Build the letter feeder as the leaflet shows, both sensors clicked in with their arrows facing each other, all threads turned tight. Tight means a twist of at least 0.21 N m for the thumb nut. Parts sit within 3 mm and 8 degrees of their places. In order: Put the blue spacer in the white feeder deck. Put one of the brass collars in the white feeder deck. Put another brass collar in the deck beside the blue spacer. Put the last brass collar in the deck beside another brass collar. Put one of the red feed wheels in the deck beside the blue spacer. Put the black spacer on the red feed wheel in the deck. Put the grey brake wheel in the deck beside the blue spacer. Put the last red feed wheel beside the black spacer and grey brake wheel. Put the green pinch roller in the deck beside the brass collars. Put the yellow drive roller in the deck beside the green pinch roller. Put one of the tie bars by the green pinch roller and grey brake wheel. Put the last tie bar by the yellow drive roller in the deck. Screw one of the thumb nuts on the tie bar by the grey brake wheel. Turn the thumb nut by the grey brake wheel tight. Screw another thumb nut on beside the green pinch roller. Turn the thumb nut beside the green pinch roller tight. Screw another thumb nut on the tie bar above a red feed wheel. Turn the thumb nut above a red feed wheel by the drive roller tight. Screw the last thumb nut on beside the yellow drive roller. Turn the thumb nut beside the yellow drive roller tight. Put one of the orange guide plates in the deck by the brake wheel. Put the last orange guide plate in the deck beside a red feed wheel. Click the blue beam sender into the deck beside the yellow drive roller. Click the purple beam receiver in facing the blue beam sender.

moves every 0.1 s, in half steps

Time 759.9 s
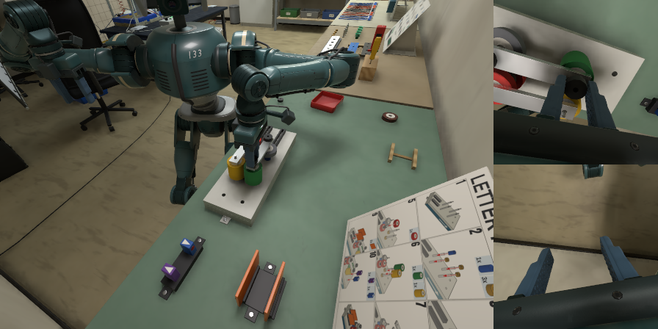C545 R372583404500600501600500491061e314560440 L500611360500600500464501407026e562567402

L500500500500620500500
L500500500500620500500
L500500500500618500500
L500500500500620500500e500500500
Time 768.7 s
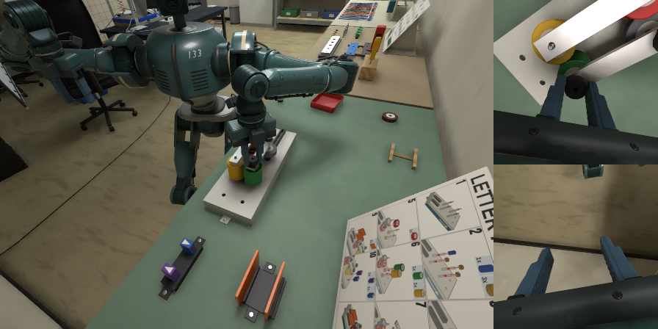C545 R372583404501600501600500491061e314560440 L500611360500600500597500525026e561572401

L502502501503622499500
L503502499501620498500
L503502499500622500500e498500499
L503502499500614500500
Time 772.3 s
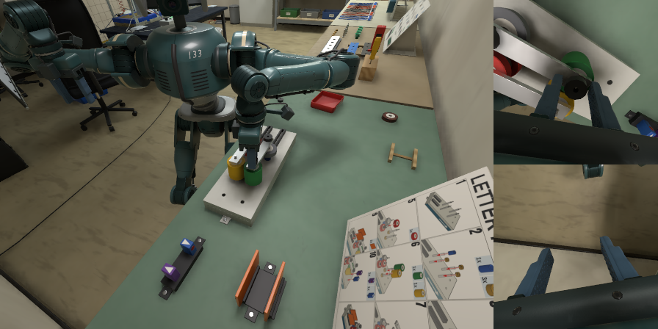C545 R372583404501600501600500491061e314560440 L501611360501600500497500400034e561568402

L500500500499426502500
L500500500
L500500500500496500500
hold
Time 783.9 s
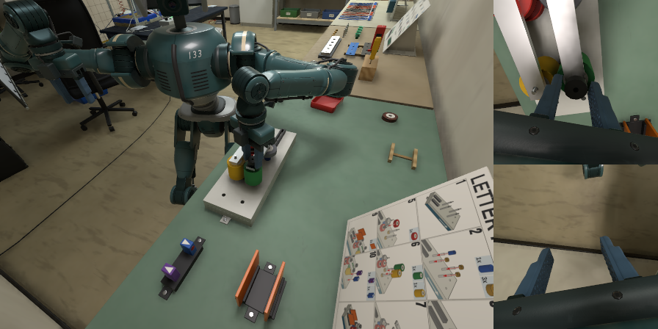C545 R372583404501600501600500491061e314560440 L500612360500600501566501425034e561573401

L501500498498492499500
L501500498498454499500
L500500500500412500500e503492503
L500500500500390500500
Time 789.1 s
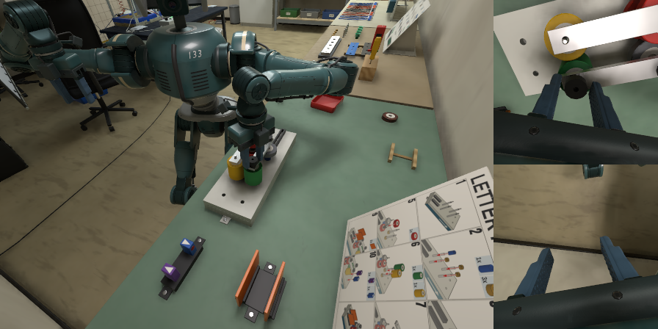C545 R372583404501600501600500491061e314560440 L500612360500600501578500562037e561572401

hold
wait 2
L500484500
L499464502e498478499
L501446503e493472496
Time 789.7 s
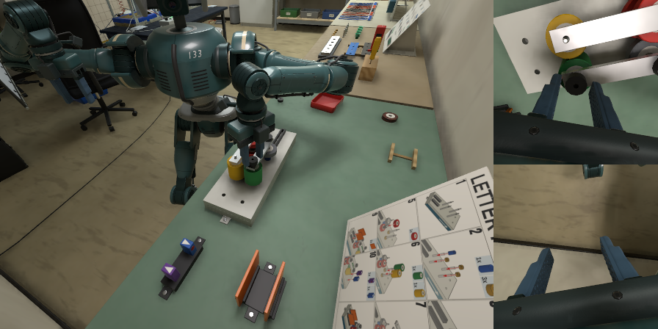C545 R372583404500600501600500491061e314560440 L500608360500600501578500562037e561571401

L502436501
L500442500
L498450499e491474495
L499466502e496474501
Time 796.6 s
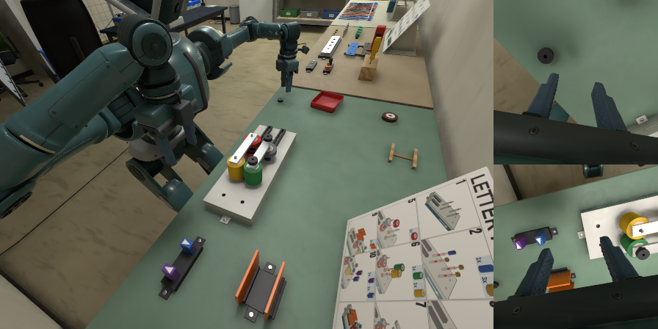C545 R462583341500600501544500590061e408560300 L539619482500600501526501404044e501575546

L492520529500430500500
L493520527500430500500
Re500498500 L493520527500430500500e470512513
L493520527498430499500
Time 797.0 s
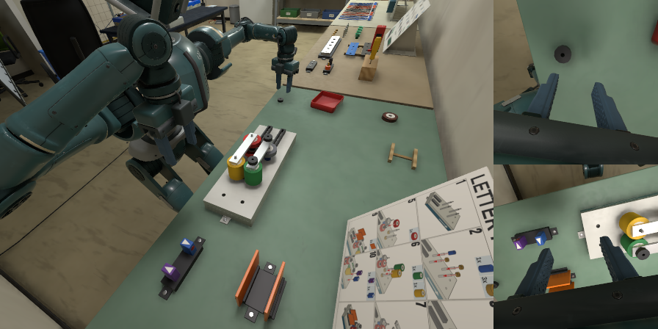C545 R462583341500600501544500590061e408560300 L537624488500600501575501434044e495576549

L494518525498432499500
L494516523500442500500
L496512520500452500500
L497510514500468500500
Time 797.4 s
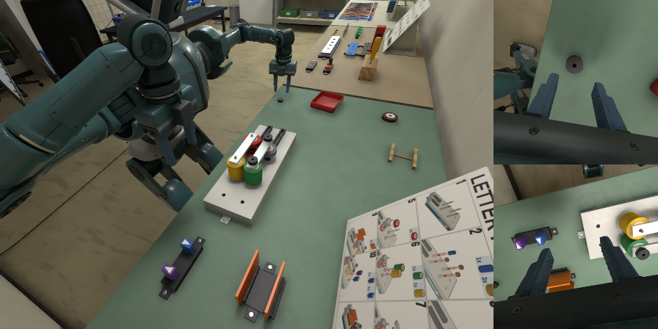C545 R462583341500600501544500590061e408560300 L536627493500600500596500471044e489578552

L497506508500478500500
L499504504
hold
hold
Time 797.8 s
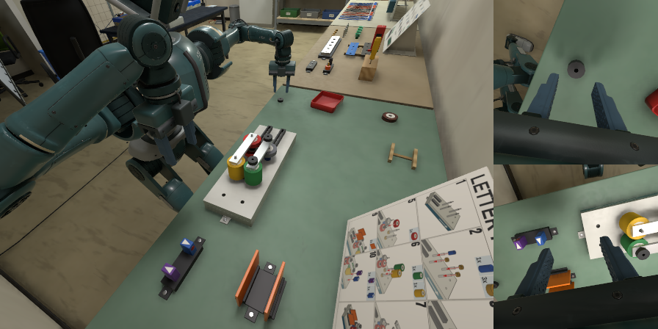C545 R462583341500600501544500590061e408560300 L535628494500600500598500481044e488578552

hold
L501520504
L502542507501500503500
L500552506
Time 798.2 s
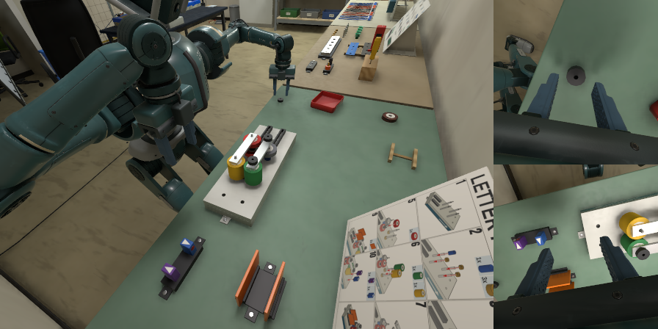C545 R462583341500600501544500590061e408560300 L535634495499600501598501481044e487578552

L501550503500500500500
L500534500
L501518498
hold
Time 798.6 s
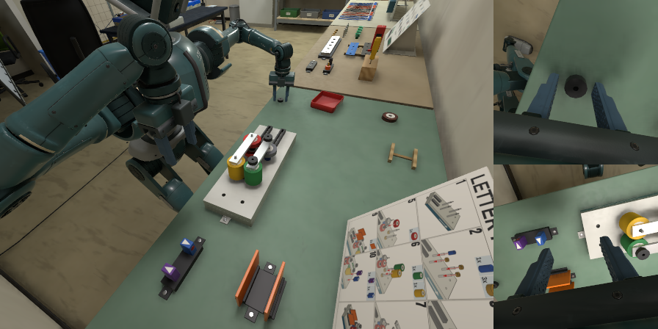C545 R462583341500600501544500590061e408560300 L535640495499600501598501480044e488577552

L500504500
hold
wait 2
L500500500500500500460
L500500500500500500460
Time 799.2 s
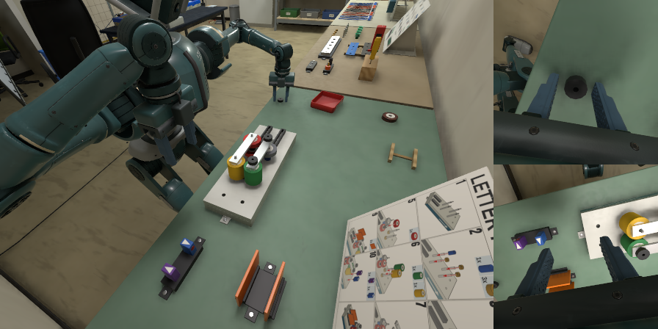C545 R462583341500600501544500590061e408560300 L535640495499600501598501481044e488577552

L500500500500500500460
L500500500500500500465
hold
hold
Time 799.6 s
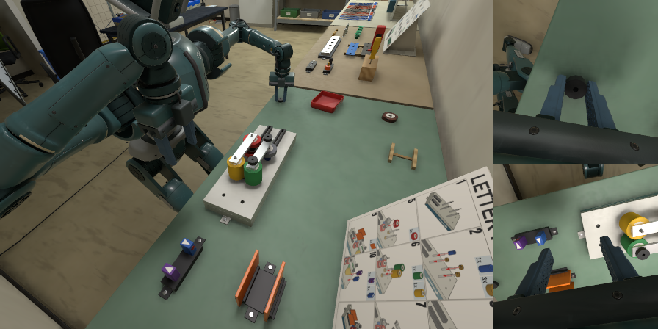C545 R462583341500600501544500590061e408560300 L535640495499600501598501481026e488577552

hold
hold
L499474497500502500500
L497450491500506500500
L486440461500518500500
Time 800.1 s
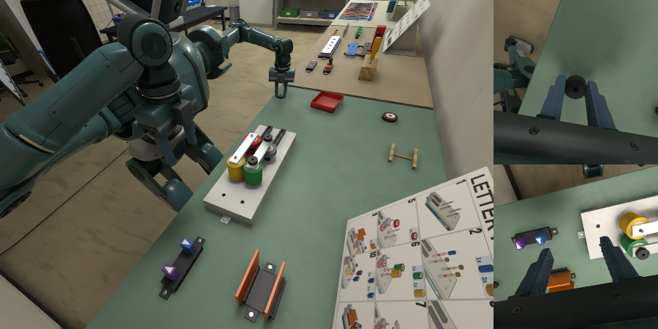C545 R462583341500600501544500590061e408560300 L535634494499600501597501478026e487577552

L472446427500530500500
L464454408500534500500
L462462401500536500500
L462470401500536500500
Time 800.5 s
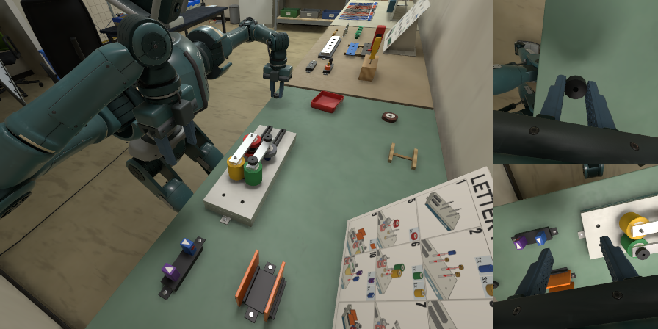C545 R462583341500600501544500590061e408560300 L528624474500600501589500454026e501575546

L462474399499536502500
L460474398499536502500e596472422
L460474398499534502500e591462412
L460474398498534499500
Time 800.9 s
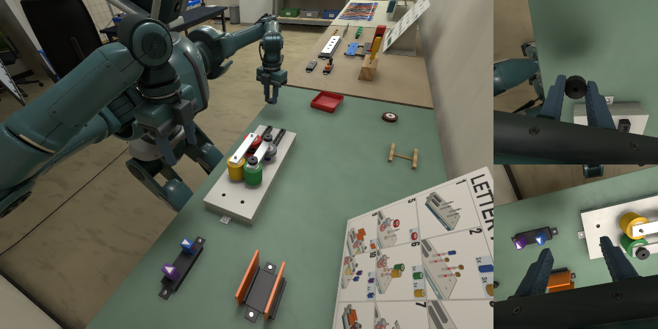C545 R462583341500600501544500590061e408560300 L519619453500600501574501433026e521569530

L462476399498536499500
L460476398499536502500
L460476398499536502500
L461474396499536502500e538466374
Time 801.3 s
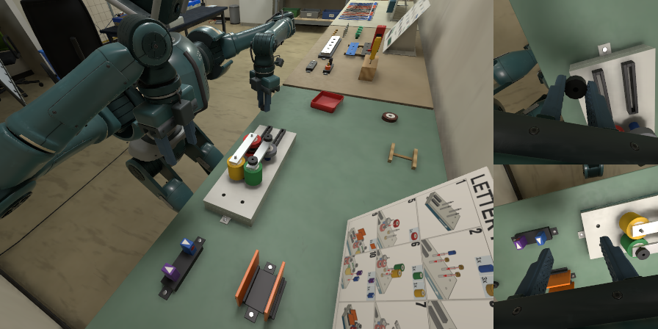C545 R462583341500600501544500590061e408560300 L511614432500600501554501416026e536563505

L460474398497536501500
L461474396498536499500
L462476399498534499500
L462476399500534500500
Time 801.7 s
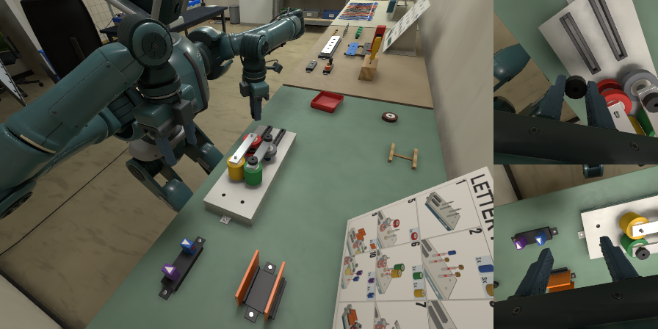C545 R462583341500600501544500590061e408560300 L503608410500600501530501405026e539557478

L463476403499534502500
L467478415497530501500
L474482432498524499500
L484488454498516499500
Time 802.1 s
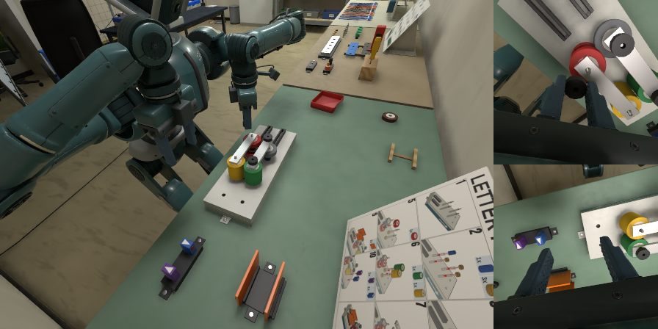C545 R462583341500600501544500590061e408560300 L497604393500600501510501401026e536554458

L489492469498510499500
L495496484500506500500
L497498495500502500500
hold
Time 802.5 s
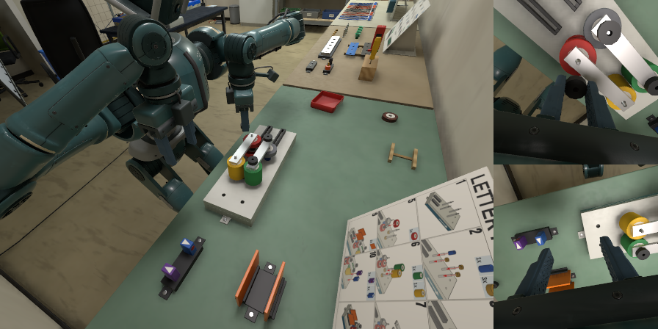C545 R462583341500600501544500590061e408560300 L495603390500600501507501400026e534554454

hold
L512508502
L522516503
L525518502
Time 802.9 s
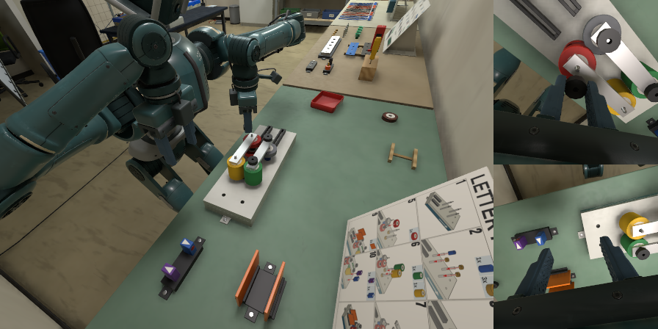C545 R462583341500600501544500590061e408560300 L498605391500600501507501400026e535555455

L523516501
L512514502
L504512501
L500508500
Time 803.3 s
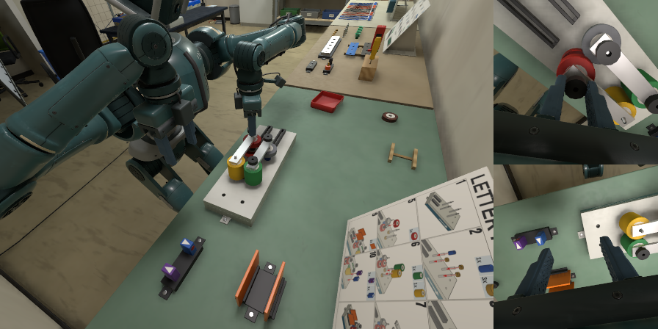C545 R462583341500600501544500590061e408560300 L500608391500600501507501400026e536557457

L500506500
L500506500
L500506500
L500506500
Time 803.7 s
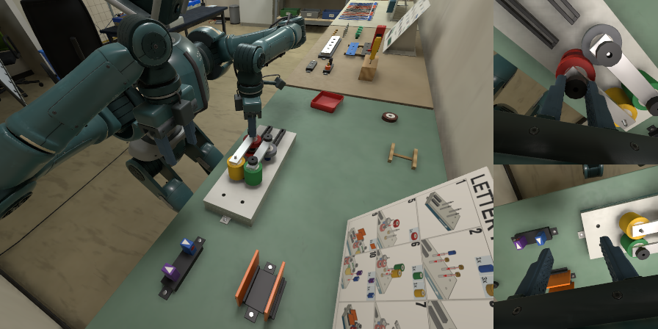C545 R462583341500600501544500590061e408560300 L500609391500600501507501400026e536557457

L500506500
hold
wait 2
L500502500
hold
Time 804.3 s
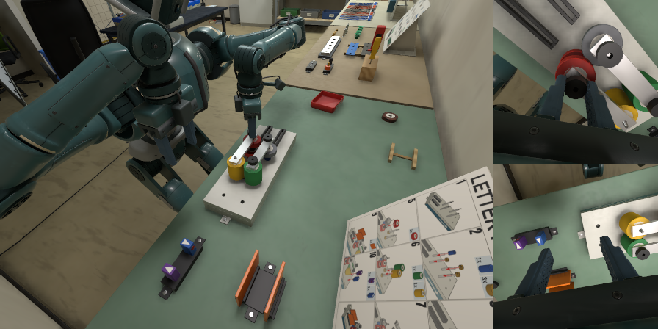C545 R462583341500600501544500590061e408560300 L500610391500600501507501400026e536558457

L500504500
L500504500500508500500
L500502500500548500500
L500502500500592500500
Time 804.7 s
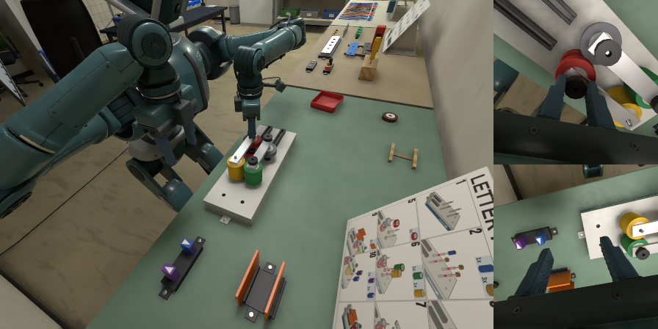C545 R462583341500600501544500590061e408560300 L500610391500600501493501400026e536559456

L500502500500614500500
L500502500500618500500
L500502500500618500500
L500502500500618500500
